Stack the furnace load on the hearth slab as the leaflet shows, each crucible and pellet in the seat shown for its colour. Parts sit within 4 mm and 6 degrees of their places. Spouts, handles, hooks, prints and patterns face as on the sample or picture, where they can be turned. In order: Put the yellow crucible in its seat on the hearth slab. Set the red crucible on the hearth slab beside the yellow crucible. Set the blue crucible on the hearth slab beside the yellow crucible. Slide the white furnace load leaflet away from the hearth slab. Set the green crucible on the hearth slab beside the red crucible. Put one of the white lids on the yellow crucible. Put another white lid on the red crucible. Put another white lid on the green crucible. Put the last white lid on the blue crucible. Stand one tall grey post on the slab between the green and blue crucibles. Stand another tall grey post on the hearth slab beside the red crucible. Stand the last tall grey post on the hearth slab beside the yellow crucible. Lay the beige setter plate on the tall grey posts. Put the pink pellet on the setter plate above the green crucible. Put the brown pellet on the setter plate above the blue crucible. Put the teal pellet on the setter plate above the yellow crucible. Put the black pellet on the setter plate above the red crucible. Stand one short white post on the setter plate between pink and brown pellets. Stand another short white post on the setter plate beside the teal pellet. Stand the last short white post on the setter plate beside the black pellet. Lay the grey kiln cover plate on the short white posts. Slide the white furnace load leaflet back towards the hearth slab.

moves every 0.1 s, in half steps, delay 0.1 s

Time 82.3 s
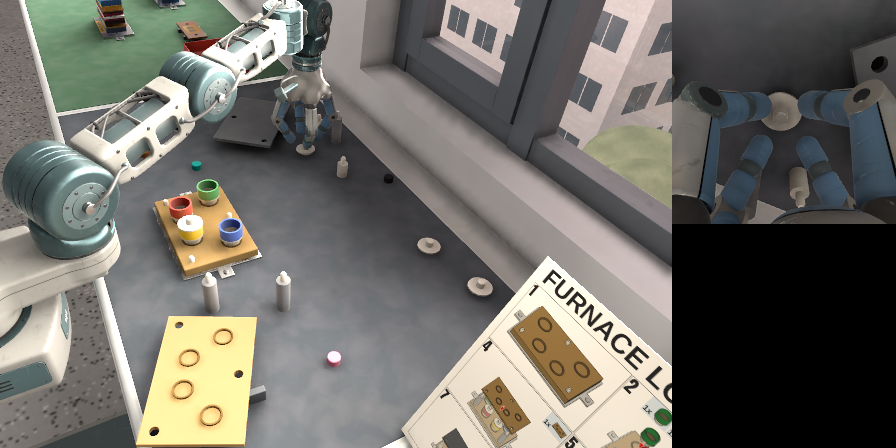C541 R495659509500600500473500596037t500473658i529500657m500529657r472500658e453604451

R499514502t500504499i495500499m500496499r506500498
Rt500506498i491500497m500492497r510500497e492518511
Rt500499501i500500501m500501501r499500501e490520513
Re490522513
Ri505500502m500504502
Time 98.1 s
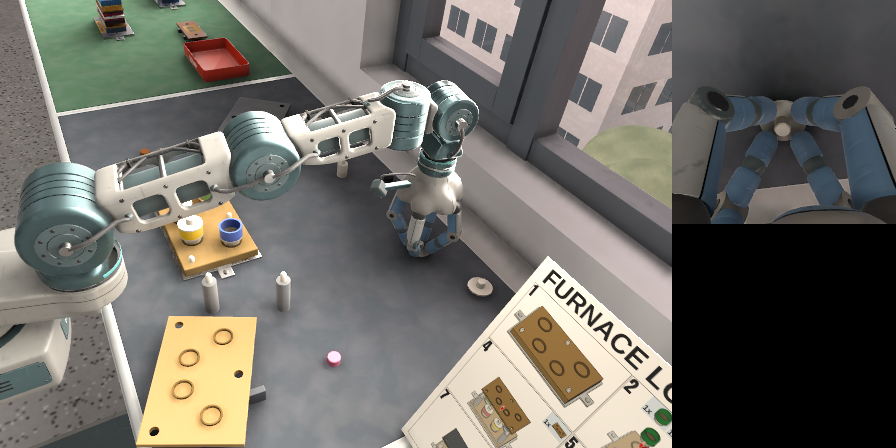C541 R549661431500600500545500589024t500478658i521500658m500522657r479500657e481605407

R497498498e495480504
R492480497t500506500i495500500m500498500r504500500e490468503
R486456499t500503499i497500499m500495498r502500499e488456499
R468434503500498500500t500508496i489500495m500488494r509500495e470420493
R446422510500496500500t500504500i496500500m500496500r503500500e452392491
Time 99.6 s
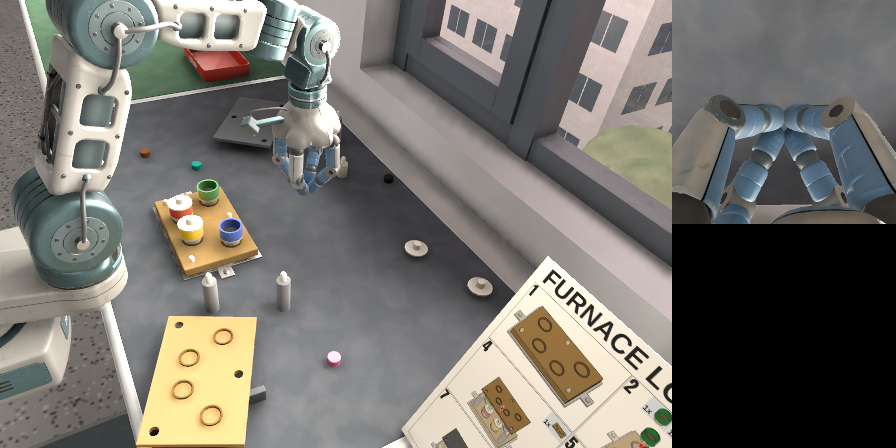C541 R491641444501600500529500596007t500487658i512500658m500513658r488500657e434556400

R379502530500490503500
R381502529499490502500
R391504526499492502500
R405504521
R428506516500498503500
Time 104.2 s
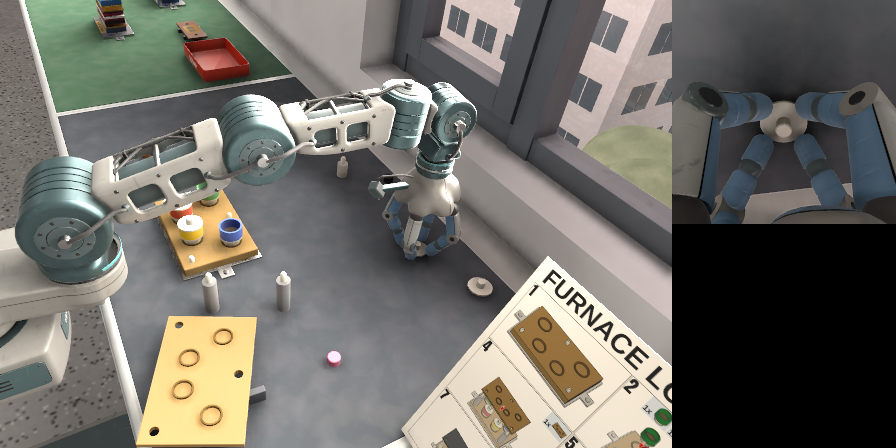C541 R548662430500600500545500589034t500474658i526500658m500526657r473500657e480599408

Rt500512500i487500500m500488500r512500500
Rt500504499i497500498m500496499r504500499
Rt500506496i491500495m500491495r509500495
Rt500510494i485500491m500484491r515500491
Rt500513493i480500489m500480489r519500489
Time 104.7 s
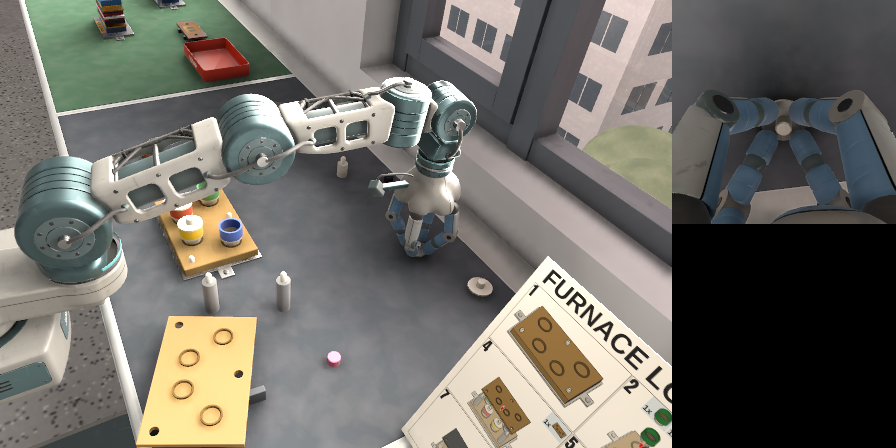C541 R548661430500600500545500589022t500480658i519500658m500521659r479500658e480599408

hold
hold
R497482498
R488458499
R466430505500498500500
R440420513500494500500
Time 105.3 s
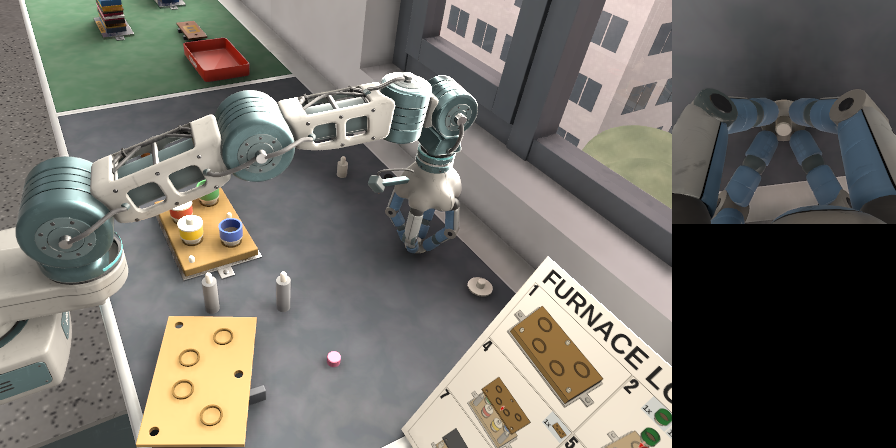C541 R547657430500600500545500589022t500480658i519500658m500521658r479500658e479596407

R413432523500492500500
R394454529499492502500
R384474529499492502500
R380486531499490502500
R379494530499490502500
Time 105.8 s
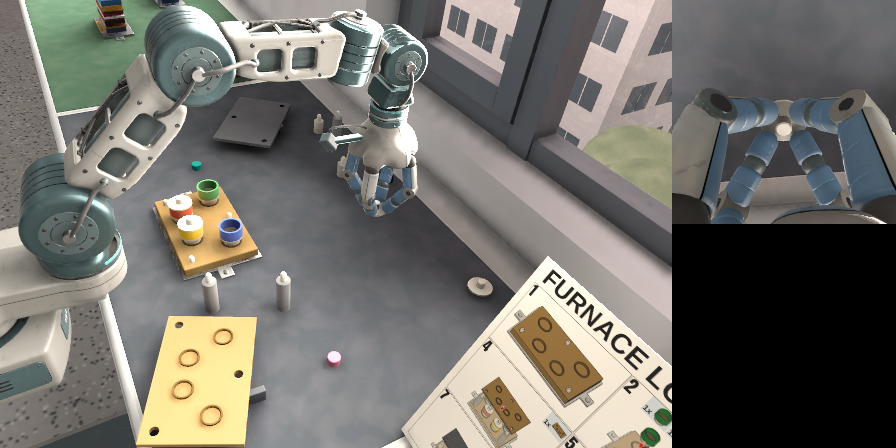C541 R525643436501600500539499592022t500480658i519500658m500521658r479500658e458569408

R379498530499488502500
R380500528499488502500
R378500527500490503500
R380500528499490504500
R380500528498490503500
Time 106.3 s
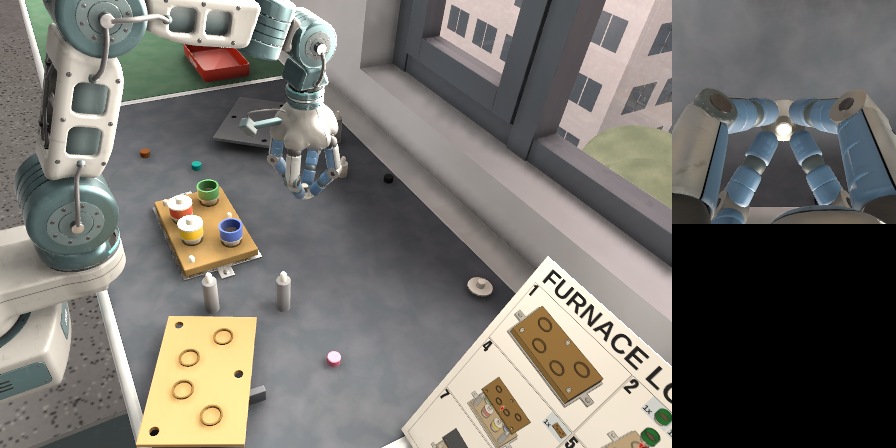C541 R493642444501600500530499595022t500480658i519500658m500521658r479500658e434556406

R381502529499490502500
R381502529500490503500
R392502525500492503500
R407504521
R433508517499498502500
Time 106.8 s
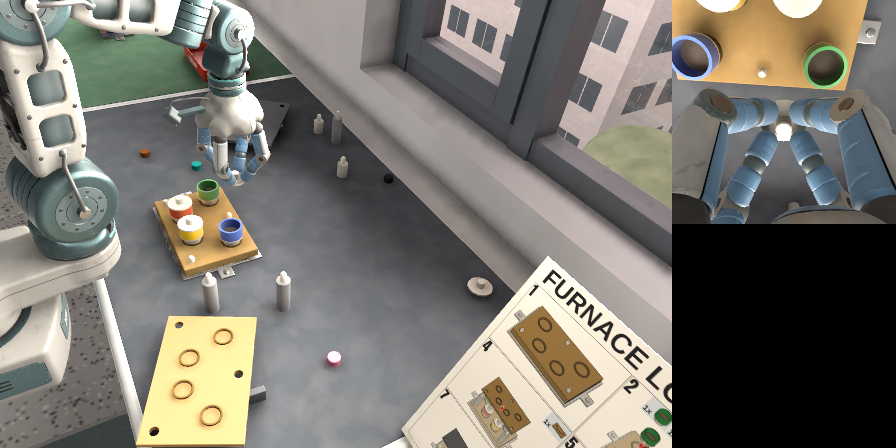C541 R462642451501600501522499598022t500480658i519500658m500521658r479500658e415553401

R454510511
R478506506
hold
hold
hold
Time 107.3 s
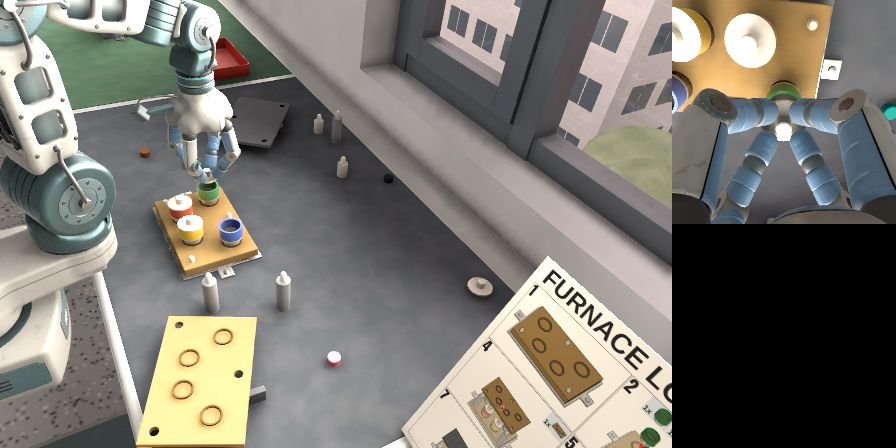C541 R451644454500600500521500598022t500480658i519500658m500521658r479500658e410553400

R500510500
R498520499
R498522499
R500518500
R500514500
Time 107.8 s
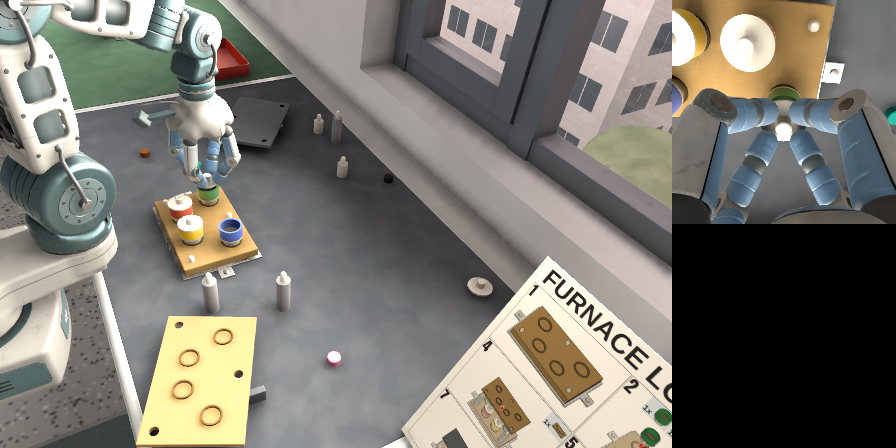C541 R451648454500600500521500598022t500480658i519500658m500521658r479500658e411553402

R500510500
hold
hold
Ri481500489m500481489r519500490
Rt500508495i487500492m500486492r514500493
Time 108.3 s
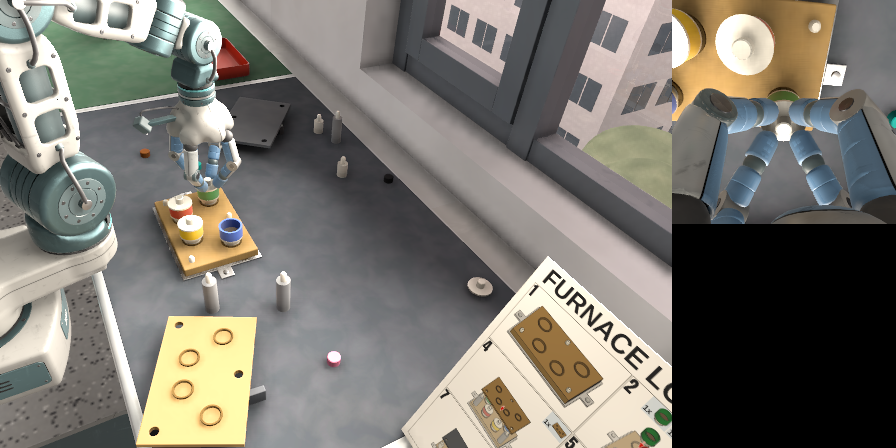C541 R451649454500600500521500598022t500480658i519500658m500521658r479500658e411553402

Rt500500498i498500497m500497497r503500497
R500502500t500494500i506500500m500505500r496500500
Rt500493500i507500500m500506500r495500500
Ri508500501m500507501r494500501
Ri504500500m500506500r494500500
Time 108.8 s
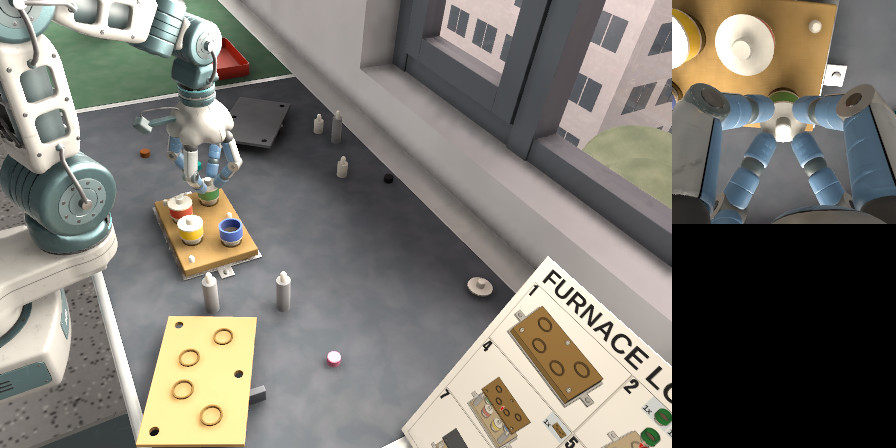C541 R451649454500600500521500598031t500475657i524500657m500525657r476500657e411553402

Ri501500500m500502500r497500500
R501496498m500499500r499500500
R504478498r501500500
R515460494
R553464482501502498500
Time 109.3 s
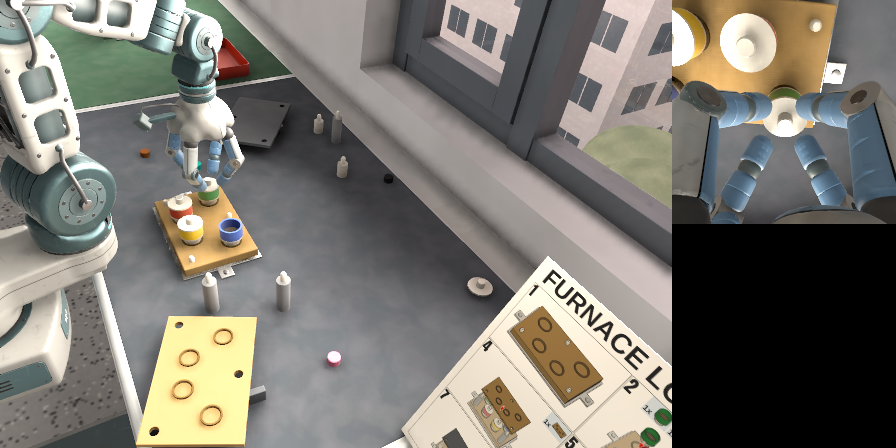C541 R452645453500600500521500598035t500473657i527500657m500527658r473500657e411553400

R591478468502504494500r501500500
R614490460504508491500
R617496457506508489500
R618498455505510486500
R619500456506512485500
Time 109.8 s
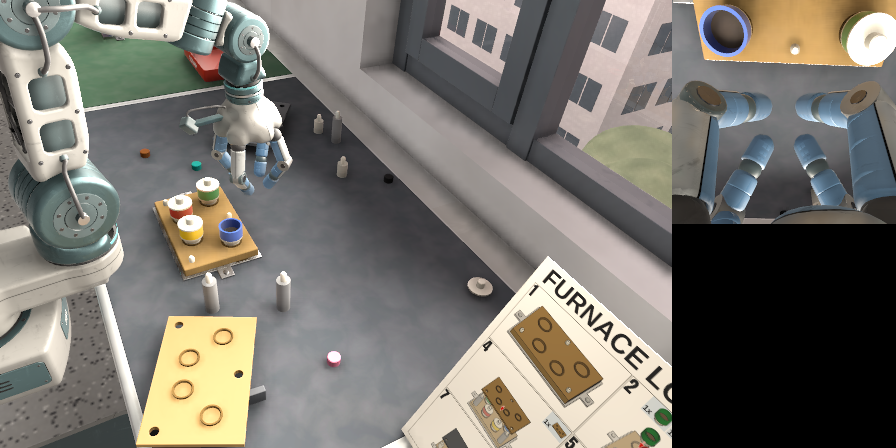C541 R477642444506600503526495596035t500473657i527500657m500526658r474500657e419553400

R619500456508512483500
R619500456509512482500
R618500458507514480500
R618502458507514480500
R618502458509514482500
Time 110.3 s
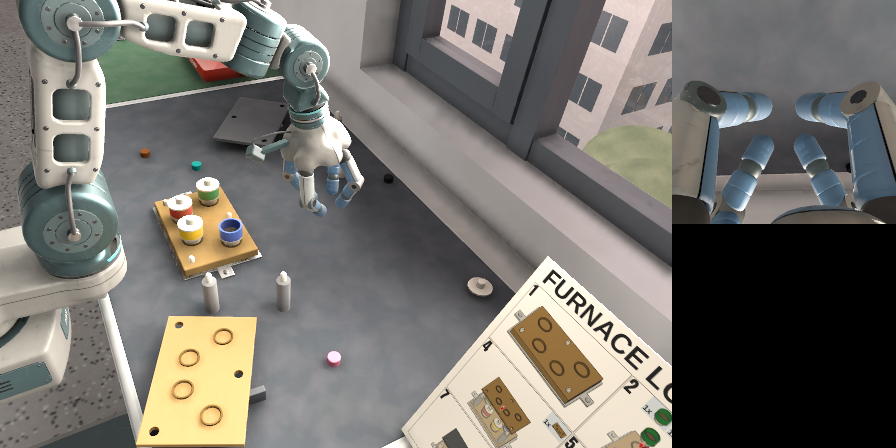C541 R509642433522597507536485592034t500473657i527500657m500526658r474500657e432555398

R619500456509514482500
R619500457509514482500
R618500458507514480500
R620502459507512480500
R620504459508512483500
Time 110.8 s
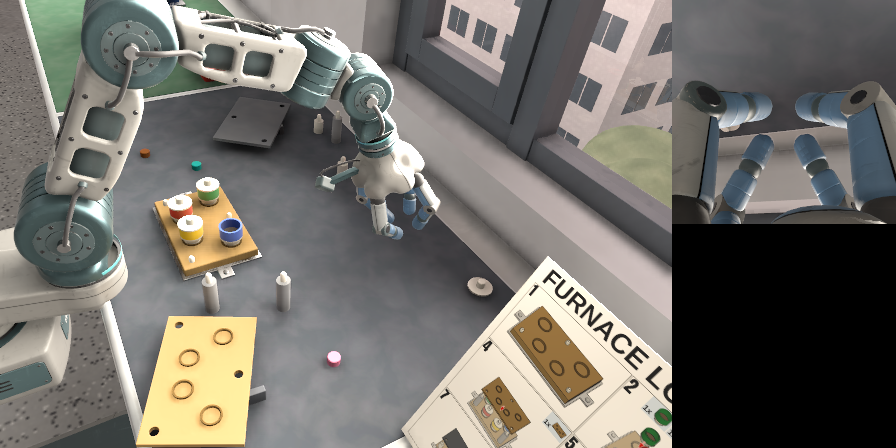C541 R541642421537592510544473586034t500473657i527500657m500526658r474500657e449560396

R620508459506512485500
R617512460506510485500
R605520466505508486500
R590528469506506489500
R560534482
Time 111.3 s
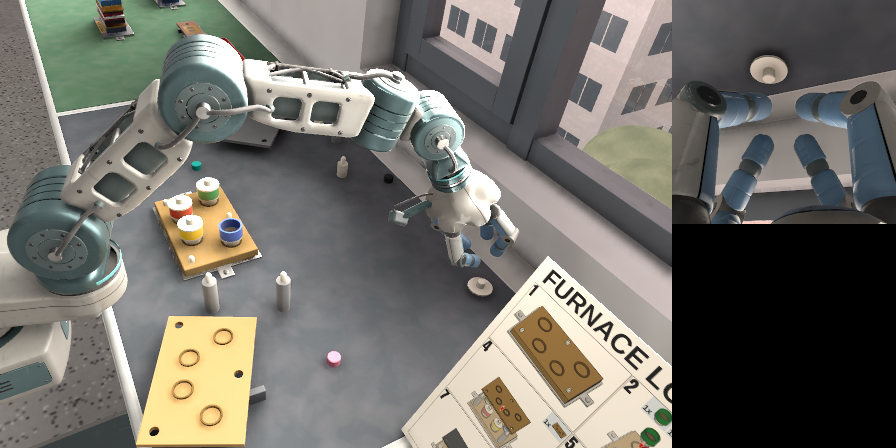C541 R573646410549587511548463580034t500473657i527500657m500526658r474500657e471577391

R533534492
R512520501501500496500
hold
R499500502
hold
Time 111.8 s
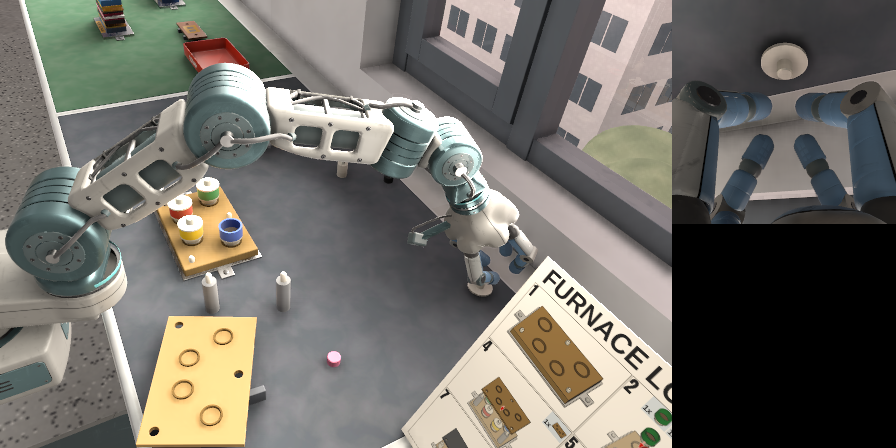C541 R578651408551585511547461579034t500473657i527500657m500526658r474500657e475581390

hold
hold
hold
R499500502
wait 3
R519504504
R537512507500500503500
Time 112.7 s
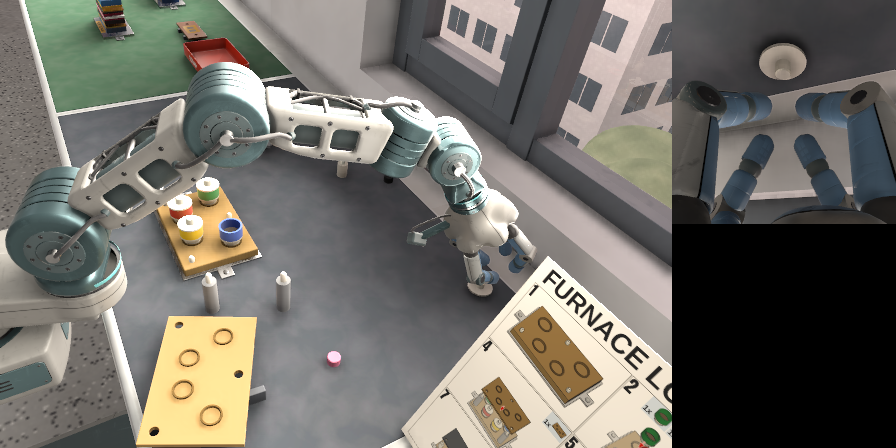C541 R578651409551585511547461579034t500473657i527500657m500526658r474500657e474580390

R543528509
R537538507
R522540504500500500500
R507536500
R492522497
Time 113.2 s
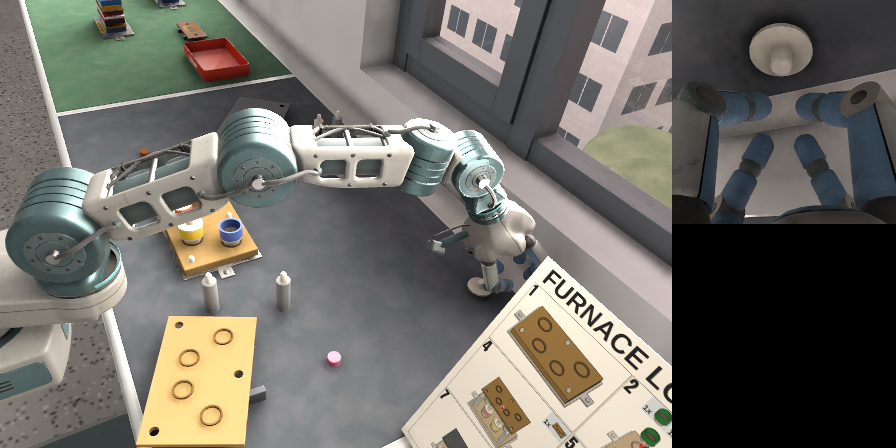C541 R586659410549586511548462579034t500473657i527500657m500526658r474500657e483597391

R481506496
R469498495t500500501
R464498495
R459500495
R458500493
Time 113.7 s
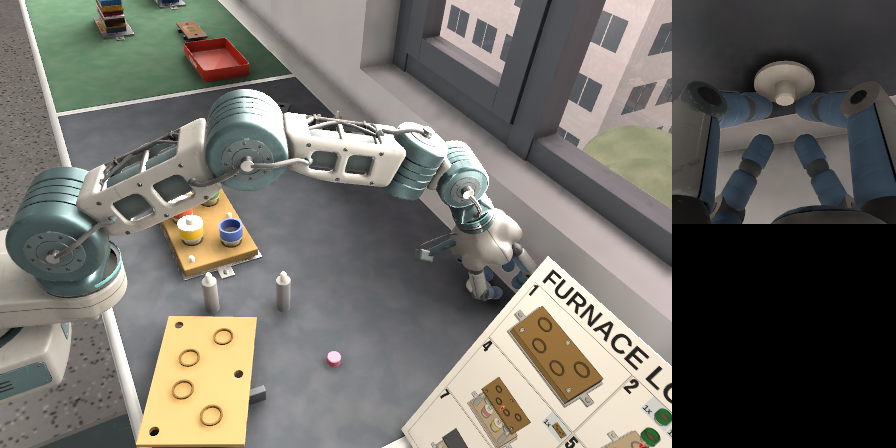C541 R581661409550586511548462579034t500473658i527500657m500526658r474500657e479588391

R456500492
R458500493
R459500492
R459500492
R460500493
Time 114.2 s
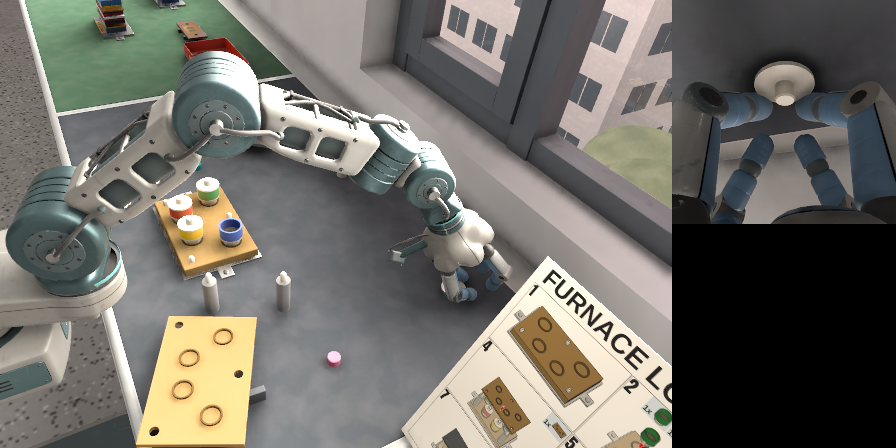C541 R568661407550586511548462579034t500474658i527500657m500526658r474500657e470575390

R462500494
R466500495
R475498497
R491482498
R503468500499500504500
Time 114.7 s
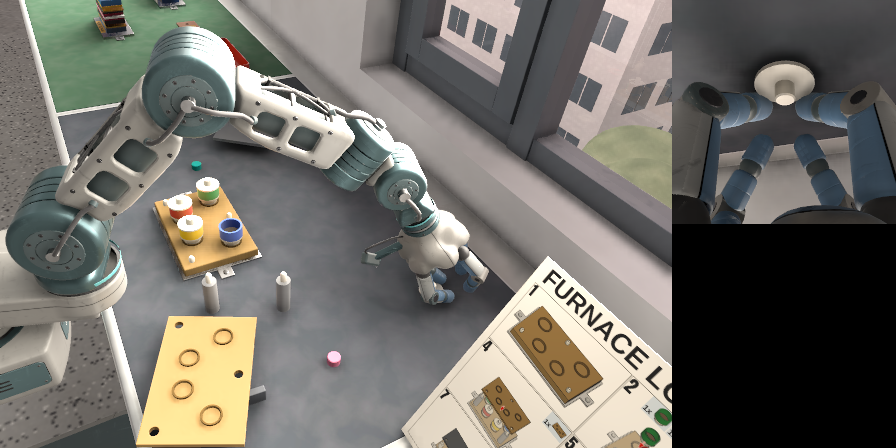C541 R560661406550586511548462579034t500474658i527500657m500526658r474500657e465570389

R503464500496500515500
R497468500494500528500
R491476498492500534500
R485482496491500536500
R481486496491500536500
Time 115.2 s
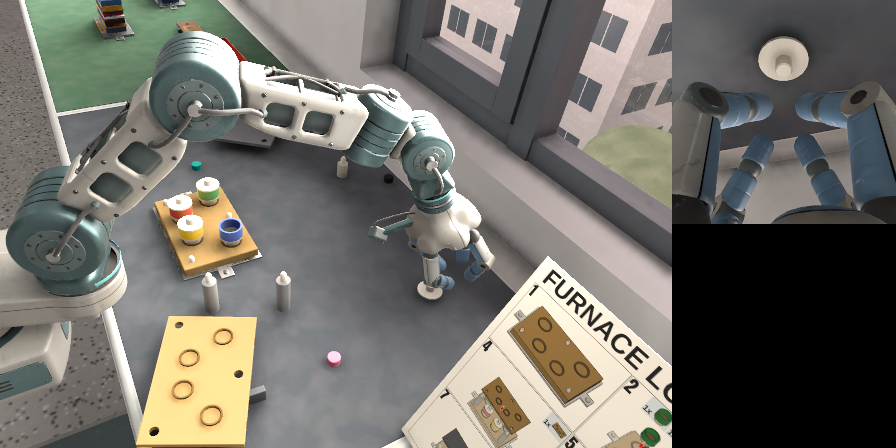C541 R558652406532595507554476581034t500474658i527500657m500526658r474500657e470575390

R478490496491500536500
R475496497493500537500
R475498497492500534500
R484502498495500521500
R492502501
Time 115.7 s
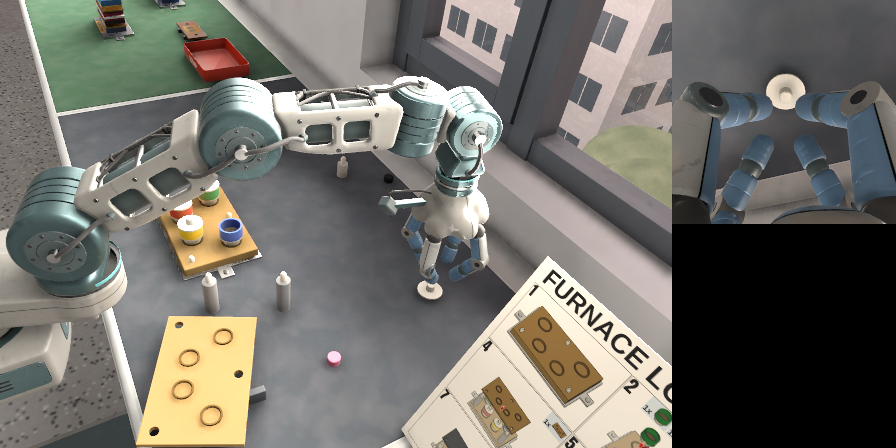C541 R552650404503600501558498582034t500474658i527500657m500526658r474500657e479588392

hold
R500500500
hold
R502504501
R500516503500496500500
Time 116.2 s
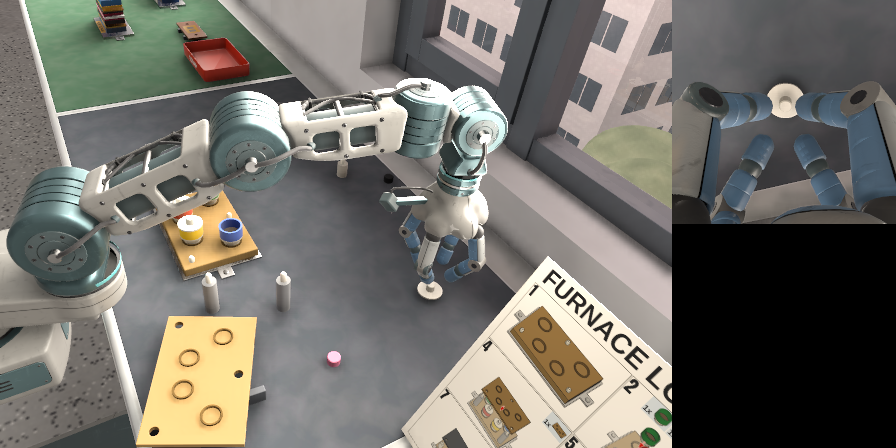C541 R551651404500600500558500582034t500474658i527500657m500526658r474500657e480591393

R500530503500490500500
R500540503502490501500
R500540500500492500500
R500536500
R499526502
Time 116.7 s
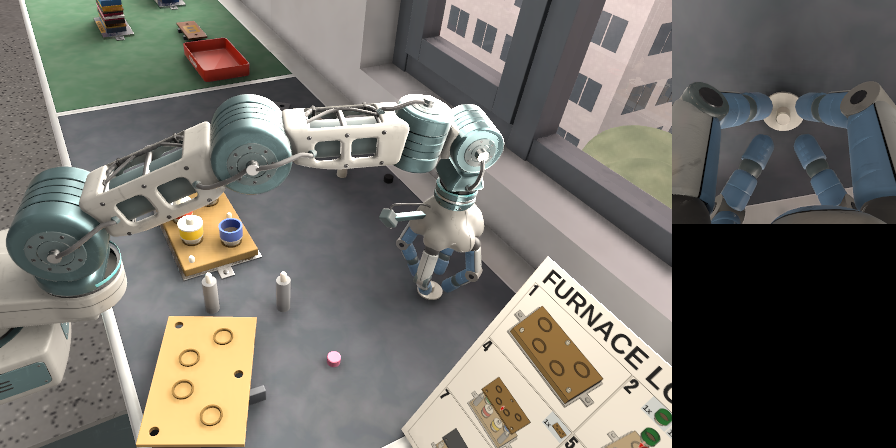C541 R551659405500600500552500585034t500474658i527500657m500526658r474500657e480591393

hold
hold
R500500500
hold
hold
hold
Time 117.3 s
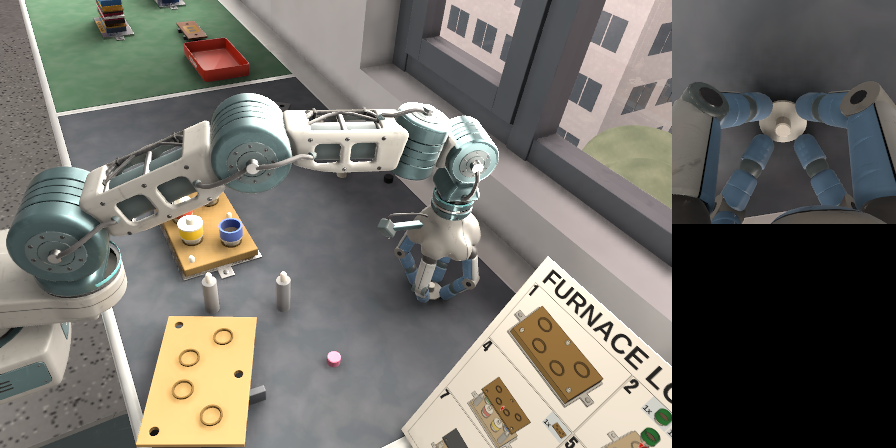C541 R551662405500600500552500585034t500474658i527500657m500526658r474500657e480591393

Rt500513500i489500500m500488500r511500500
hold
Rt500502499i488500500m500497500r512500500
Rt500504497i497500498m500495497r504500498
Rt500509495i490500494m500488493r511500493
Rt500513494i483500489m500481490r517500489
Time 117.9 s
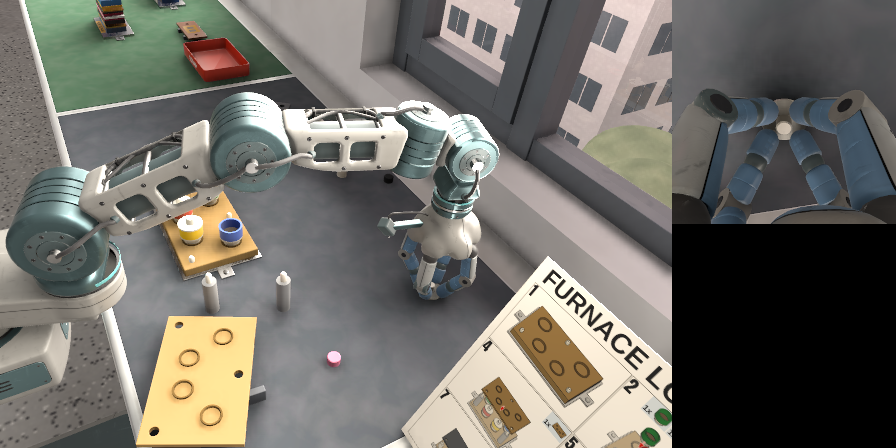C541 R551661405500600500552500585022t500480657i520500658m500521658r480500659e480591393

R499492502t500514494i482500490m500480490r518500490
R499470502
R484442505m500486492
R457424511t500507496
R426426520
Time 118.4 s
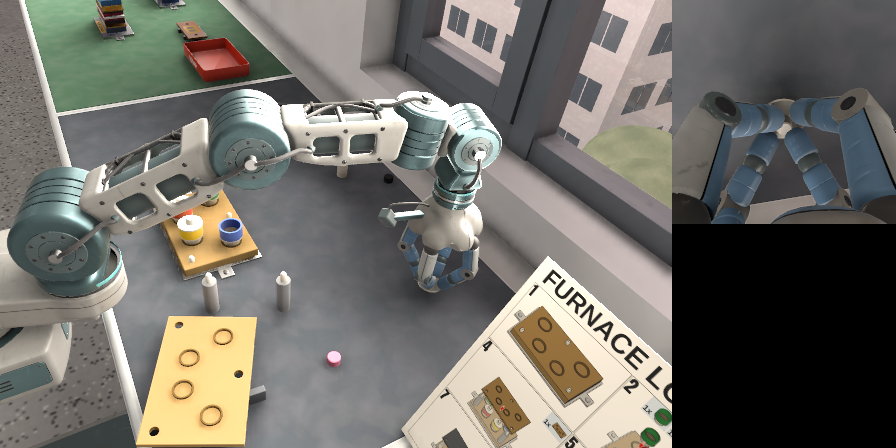C541 R550655405500600500552500585008t500487655i520500657m500514655r480500658e479588393

R399444525
R385466527
R379480530
R379490529
R379496530500500503500
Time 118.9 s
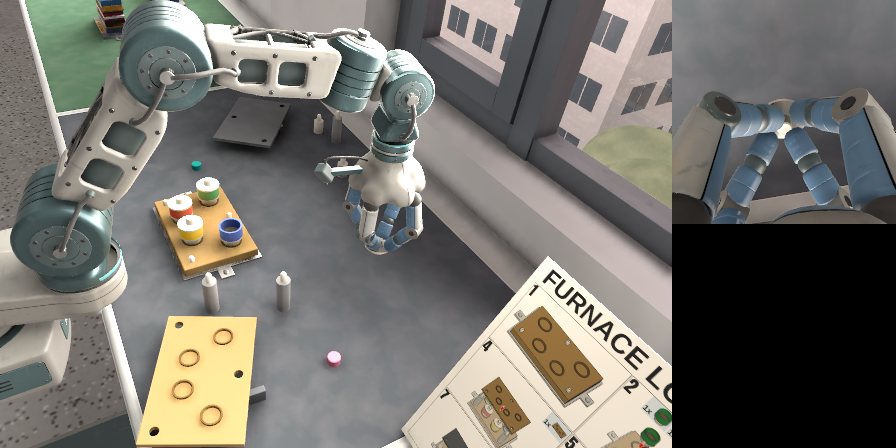C541 R521642413501600500552500585008t500487655i520500657m500514655r480500658e450560394

R379498529
R377498531
R377500531
R379502530
R387502528
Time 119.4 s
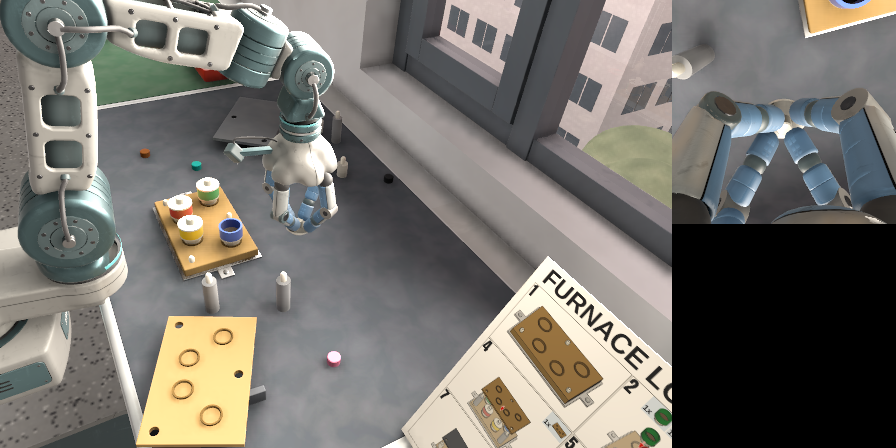C541 R489642421501600500552499585008t500487655i520500657m500514655r480500658e423553392

R398502527
R417506521
R442508514
R466508509
hold
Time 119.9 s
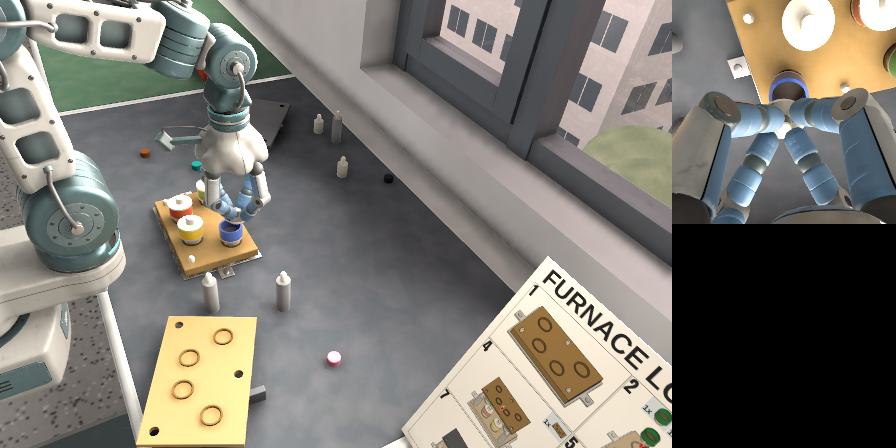C541 R467643426500600500552500585008t500487655i520500657m500514655r480500658e409553389

R497500500
hold
hold
hold
hold
R501500498
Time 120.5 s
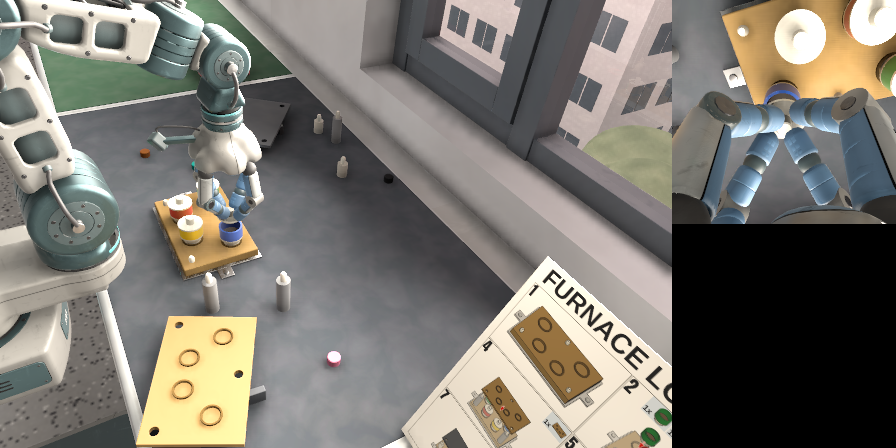C541 R466644426500600500552500585008t500487655i520500657m500514655r480500658e409553389

hold
hold
hold
R500510500
R498520499
R498522499
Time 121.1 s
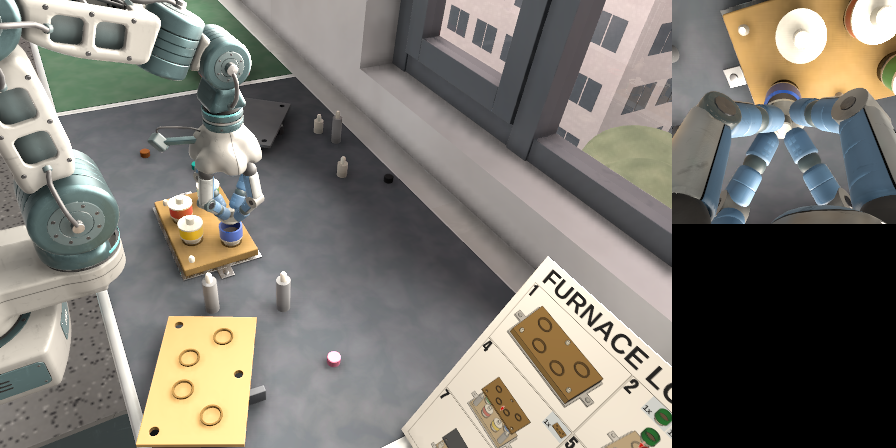C541 R466644426500600500552500585008t500487655i520500657m500514655r480500658e410553389

R500518500
R500514500
R500510500
R500506500
R500504500
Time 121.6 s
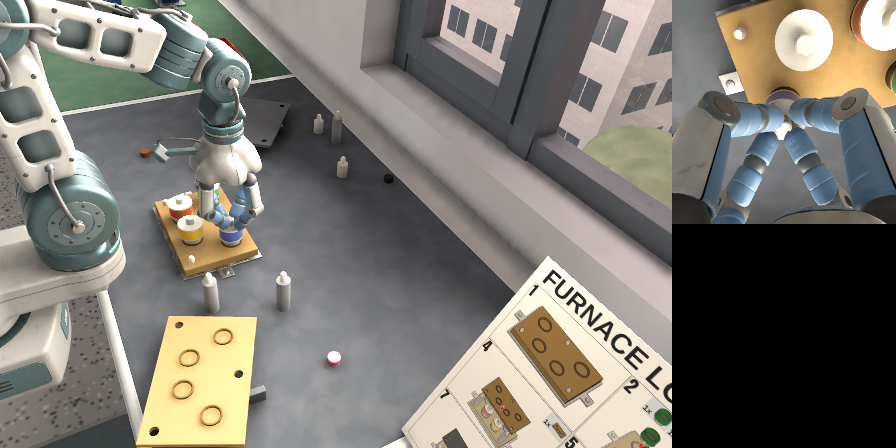C541 R466649426500600500552500585008t500486655i520500657m500513654r480500658e411553390

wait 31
R500500500
hold
hold
hold
Ri483500491m500489495
Rt500501499i490500494m500496498r511500494
